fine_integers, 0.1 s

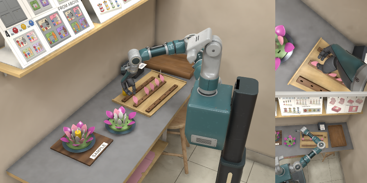R 487 -341 85, -42 14 -90, 86 -24 -44, 16, tips 15 32 124, 23 63 125, 6 63 126, -10 40 66, -21 39 59. Base. Camera -10 1113 1125, 25 -79 -56, -95 -30 0
48654,-34131,8475,-21862,-16521,3656,1604,1506,3156,12394,2332,6259,12499,641,6261,12557,-987,4015,6603,-2106,3924,5927,0,0,0

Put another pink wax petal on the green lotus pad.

48102,-33982,7385,-21867,-16514,3667,1581,1512,3133,12399,2331,6266,12498,638,6254,12559,-991,4017,6600,-2153,3954,5924,-7,-6,0
